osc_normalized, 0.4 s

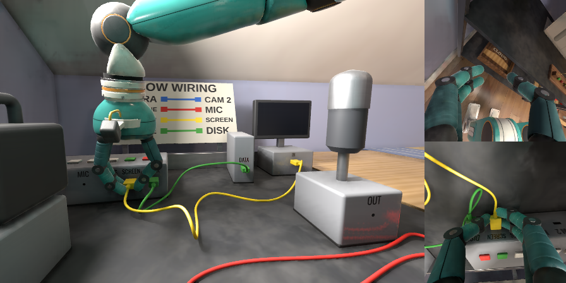R 533 -10 823, 22 2 -98, 13 99 5, 10, tips 0 -15 144, 12 8 145, -12 15 147. L 237 236 547, 68 -18 -71, 23 -87 44, 40, tips 0 29 145, 12 -28 146, -12 -28 146. Base. Camera 177 -32 938, 93 -35 -12, -35 -94 0

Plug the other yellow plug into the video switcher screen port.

[-0.074, 0.009, -0.003, 0.000, 0.000, 0.000, 1.00, 0.000, 0.000, 0.000, 0.000, 0.000, 0.000, 0.000, 0.000, 0.000, 0.000, 0.000, 0.000, 0.000, 0.000, 0.000, 0.37, 0.000, 0.000, 0.000, 0.000, 0.000, 0.000, 0.000, 0.000, 0.000, 0.002, 0.000, 0.000]
